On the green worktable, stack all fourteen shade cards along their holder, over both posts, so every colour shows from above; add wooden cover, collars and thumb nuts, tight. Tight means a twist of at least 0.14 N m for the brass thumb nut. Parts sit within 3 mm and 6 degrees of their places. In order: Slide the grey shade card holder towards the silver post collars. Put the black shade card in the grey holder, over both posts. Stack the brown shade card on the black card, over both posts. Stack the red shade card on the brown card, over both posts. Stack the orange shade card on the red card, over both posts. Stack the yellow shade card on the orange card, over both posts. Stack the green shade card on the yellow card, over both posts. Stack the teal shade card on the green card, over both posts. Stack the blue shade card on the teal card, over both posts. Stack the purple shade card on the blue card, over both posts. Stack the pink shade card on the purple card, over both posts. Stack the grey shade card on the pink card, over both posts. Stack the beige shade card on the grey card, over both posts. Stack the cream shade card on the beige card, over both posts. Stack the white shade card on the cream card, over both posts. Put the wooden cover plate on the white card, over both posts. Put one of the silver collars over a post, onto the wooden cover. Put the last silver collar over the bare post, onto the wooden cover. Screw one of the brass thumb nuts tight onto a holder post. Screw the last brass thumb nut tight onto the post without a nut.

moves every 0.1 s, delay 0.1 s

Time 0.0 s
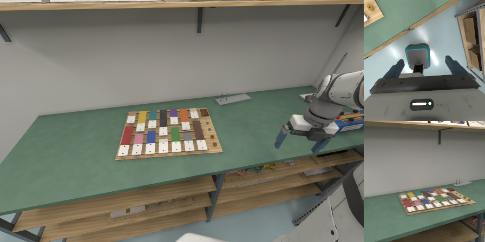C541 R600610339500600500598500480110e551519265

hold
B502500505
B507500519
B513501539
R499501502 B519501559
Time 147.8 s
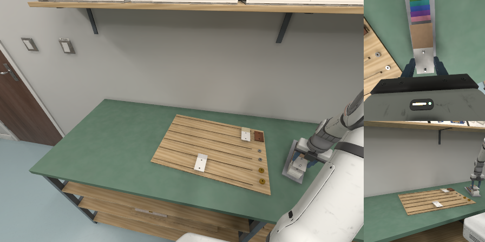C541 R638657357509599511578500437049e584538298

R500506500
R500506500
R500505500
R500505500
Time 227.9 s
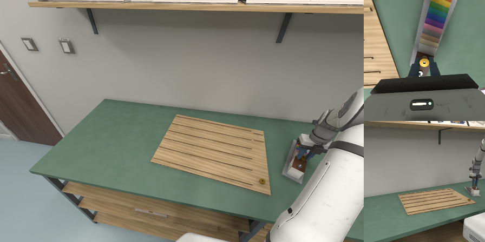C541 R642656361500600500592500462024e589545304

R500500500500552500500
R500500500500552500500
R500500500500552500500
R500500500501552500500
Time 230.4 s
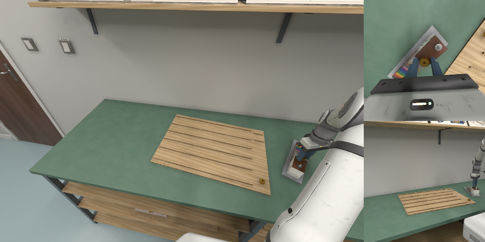C541 R642656361500600500401500483034e589545304

hold
hold
R499493500500492500500
R497487499500482500507
R493484497500468500500
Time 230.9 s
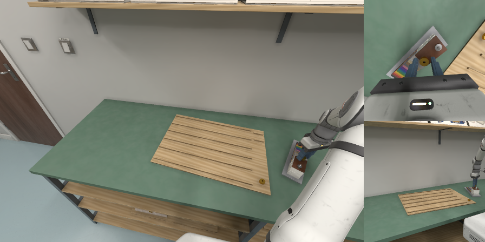C541 R642654361500600500403500475034e589544303

R487486495500457500500
R481493493500451500500
R477499491500450500500
R476502490500449500500
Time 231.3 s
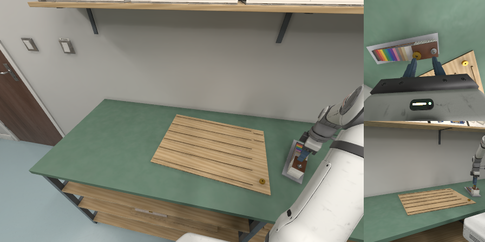C541 R636650359500600500437500422041e584540300

R476503490500448500500
R476504490500448500500
R476504490500449500500
R476504490500449500500
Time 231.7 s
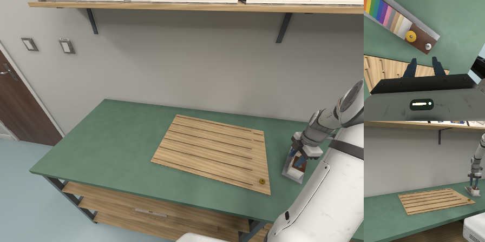C541 R625651355500600500508500400041e579535297

R475505490500449500500
R474505490500448500500
R473507489500449500500
R470510488500450500500
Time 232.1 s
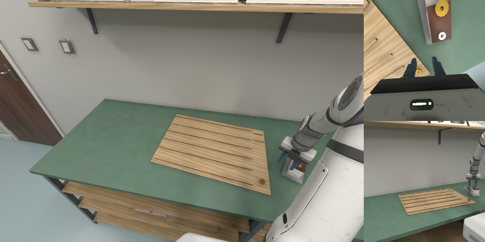C541 R614653350500600501575500434041e573532294

R467514487499455500500
R464519485499472500500
R463523485500490500500
R470521488
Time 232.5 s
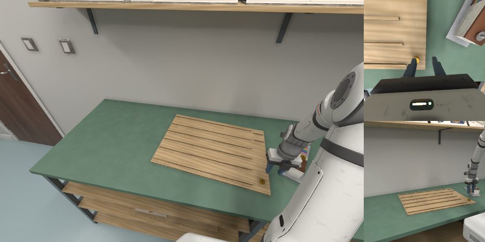C541 R600661344500600500598500481041e568530293

R481514492
R492507496
hold
hold
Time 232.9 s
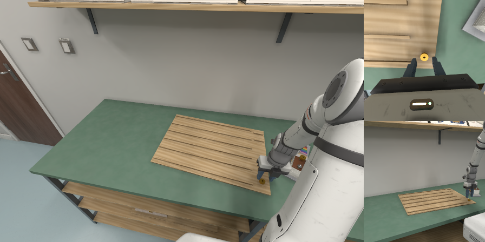C541 R593666342500600500598500481041e566530295

R500500500
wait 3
R500503500
R500508500
R500513500
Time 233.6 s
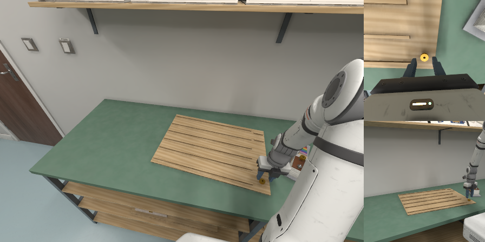C541 R593667342500600500598500481041e566530295

R500515500500500500492
R500514500
R500510500
R500505500
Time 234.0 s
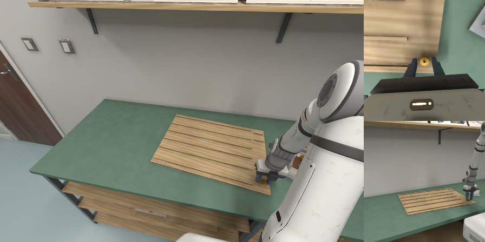C541 R593673342500600500598500481034e569533300

hold
hold
R500499500500500500480
hold
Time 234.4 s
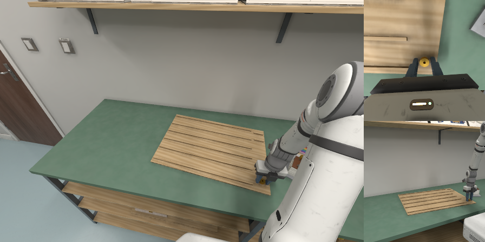C541 R593674342500600500598500481028e569534301

hold
hold
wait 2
R500493500
R500485500
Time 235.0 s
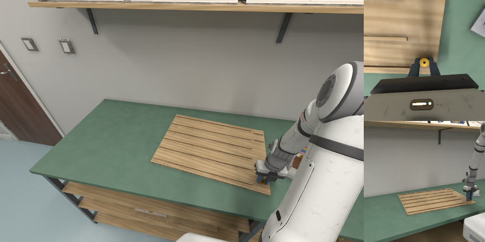C541 R593673342500600500598500481024e569534300

R500472499
R502461500500498500500
R511455502500493500500
R523457505500489500500
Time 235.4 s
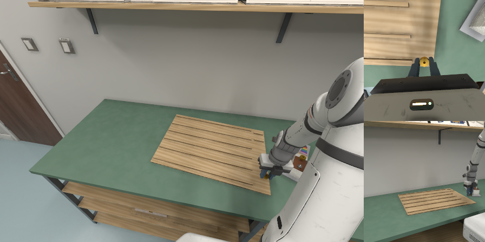C541 R594660342500600500599500483024e565529293

R538472510500487500500
R549488513500487500500
R555499514499488500500
R555501513500489499500
